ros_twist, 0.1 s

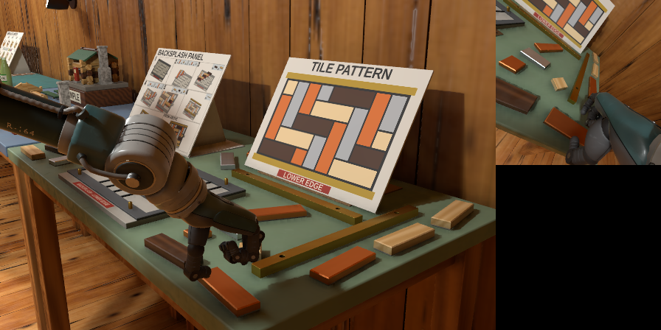R 481 -629 885, 4 -1 -100, 100 4 3, 28, tips 17 17 107, 16 77 107, 6 44 74, -10 40 66, -22 39 59. Base. Camera 197 -1197 1232, 47 83 -29, 87 -50 -2

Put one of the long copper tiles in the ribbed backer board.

twist: {linear: {x: 0.000, y: 0.006, z: -0.061}, angular: {x: 0.00, y: 0.00, z: 0.00}}
gripper: {position: 0.028}
thumb: {thumb_x: 0.000, thumb_y: 0.000, thumb_z: 0.000}
index: {index_x: 0.000, index_y: 0.000, index_z: 0.000}
middle: {middle_x: 0.000, middle_y: 0.000, middle_z: 0.000}
ring: {ring_x: 0.000, ring_y: 0.000, ring_z: 0.000}
little: {little_x: 0.000, little_y: 0.000, little_z: 0.000}
cmd_vel: {linear: {x: 0.000, y: 0.000}, angular: {z: 0.00}}
